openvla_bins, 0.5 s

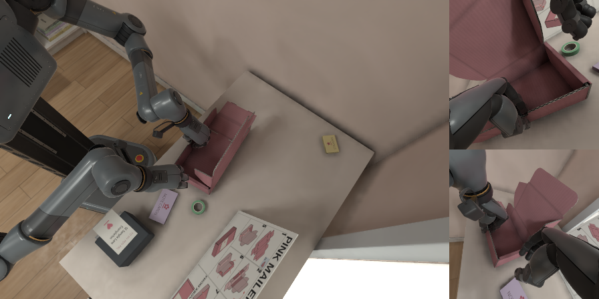R -165 84 775, -10 25 96, 99 -10 13, 26, tips 17 26 124, 25 68 125, 6 68 125, -15 69 121. L -103 -15 916, -16 34 93, -93 -37 -2, 0, tips 10 -28 123, 23 -39 120, 6 -44 122, -13 -47 121. Base. Camera 878, 1 -38 -92

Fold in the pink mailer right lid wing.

128 128 128 128 128 128 71 128 128 128 128 128 128 128 128 128 128 128 128 128 128 128 128 128 128 2 127 133 130 128 124 131 128 128 128 128 128 128 128 128 128
